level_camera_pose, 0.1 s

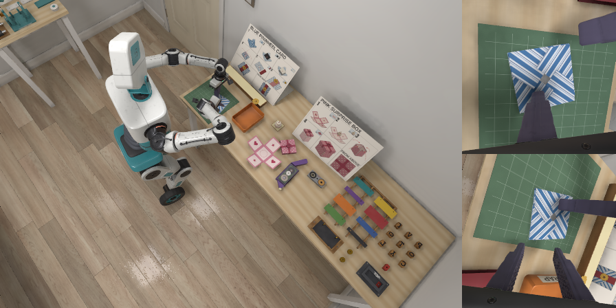R -1 1569 925, 32 85 42, 51 -53 68, 51. L -22 1616 1046, -12 98 -17, -58 -21 -79, 0. Base. Camera 1634, 4 93 38, 100 -4 0
R500892481532585542551447568051 L494904511488598483442479421000 B500500500

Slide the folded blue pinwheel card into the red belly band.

R503893475530587539553451569081 L492905504488598483440479422000
